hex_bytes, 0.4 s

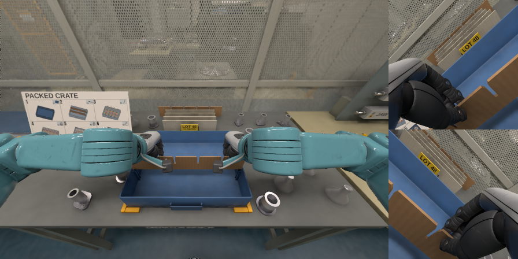R 113 345 254, 1 100 9, -2 -9 100, 0, tips 15 39 124, 24 53 126, 6 53 125. L -119 344 254, 1 100 10, 1 10 -100, 0, tips 15 -40 125, 25 -53 126, 6 -54 125. Base. Head 0 41. Camera 1350, 0 66 75, 100 0 0

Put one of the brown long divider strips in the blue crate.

7EE7D29A87FB80A800FFF8008008008008008008008008008188329A880A7F5802FFF800800800800800800800800800800800800800800
